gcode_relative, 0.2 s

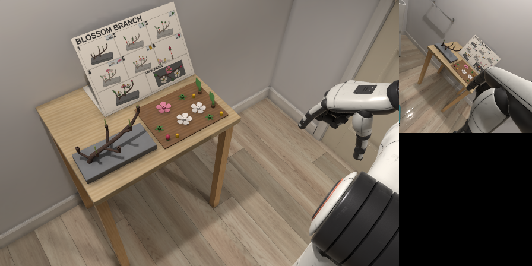R 147 -459 325, 0 0 -100, 100 -3 0, 91, tips 22 -12 176, 22 140 178, 9 62 106, -14 57 94, -30 56 85. Base. Camera 124 175 997, 34 -52 -79, -81 -59 4

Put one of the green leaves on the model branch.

G91 G1 X29.6 Y2.6 Z-6.3 A0.0 B0.7 C-6.2 S74.9
M100 (thumb) 0.1 8.6 0.3
M100 (index) 0.0 -8.0 0.3
